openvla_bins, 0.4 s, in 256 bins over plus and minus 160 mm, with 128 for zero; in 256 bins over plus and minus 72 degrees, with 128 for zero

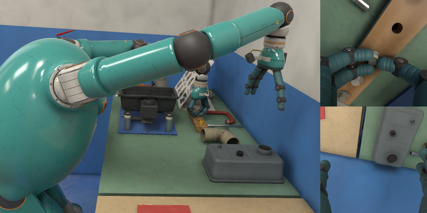R 309 -28 995, -7 95 32, -34 -32 88, 126, tips 0 -75 146, 12 74 147, -12 74 147. L 175 45 1593, -7 94 33, -80 15 -59, 2, tips 0 12 129, 12 -8 131, -12 -6 131. Base. Camera 572, 7 -94 -32

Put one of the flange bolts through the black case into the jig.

128 128 128 128 128 128 255 128 128 128 128 128 128 128 128 128 126 83 112 128 128 128 1 128 128 128 128 128 128 128 128 128 128 128 128
